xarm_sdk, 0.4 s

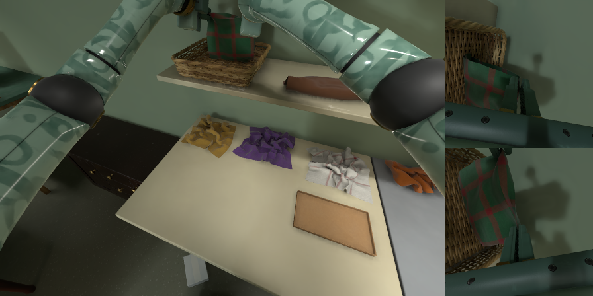R 749 -5 1309, 94 8 -33, 33 -9 94, 3. L 784 122 1310, 90 -27 -34, 33 -10 94, 7. Base. Head 6 46. Camera 137 8 1404, 69 7 -72, 10 -99 0
right.set_servo_cartesian([748.9, -4.7, 1308.8, 109.1, -6.2, 92.6])
right.set_gripper_position(20)
left.set_servo_cartesian([784.0, 122.0, 1310.2, 109.9, 0.0, 73.1])
left.set_gripper_position(55)
base.move(0.0, 0.0, 0.0)
head.move(5.8, 45.8)

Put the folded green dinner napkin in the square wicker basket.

right.set_servo_cartesian([736.0, -0.7, 1299.7, 115.0, -8.2, 91.9])
right.set_gripper_position(0)
left.set_servo_cartesian([771.9, 125.6, 1301.3, 115.9, 0.1, 73.1])
left.set_gripper_position(50)
